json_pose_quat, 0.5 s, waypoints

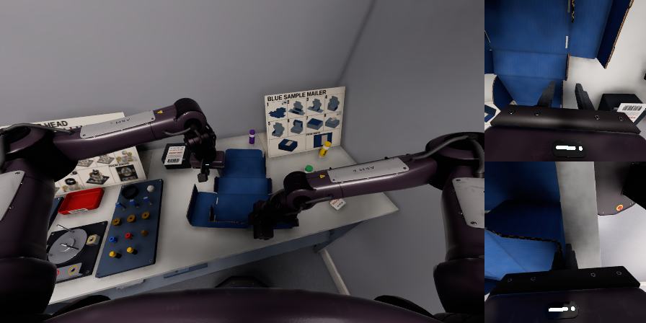R 341 -30 22, 8 37 -93, -100 3 -7, 3. L 516 110 121, 20 -5 -98, 6 100 -4, 40. Base. Head 0 49. Camera 134 0 625, 66 0 -75, 0 -100 0
{"right": {"position": [0.341, -0.030, 0.022], "rotation": [0.161, -0.689, 0.698, 0.107], "gripper": 0.003}, "left": {"position": [0.516, 0.110, 0.121], "rotation": [0.101, 0.026, 0.994, -0.021], "gripper": 0.040}, "base": [0.000, 0.000, 0.000], "head": [0.001, 0.852]}

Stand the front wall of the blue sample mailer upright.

{"right": {"position": [0.341, -0.030, 0.019], "rotation": [0.159, -0.690, 0.698, 0.108], "gripper": 0.005}, "left": {"position": [0.528, 0.107, 0.053], "rotation": [0.105, 0.017, 0.994, -0.019]}, "head": [-0.001, 0.850]}
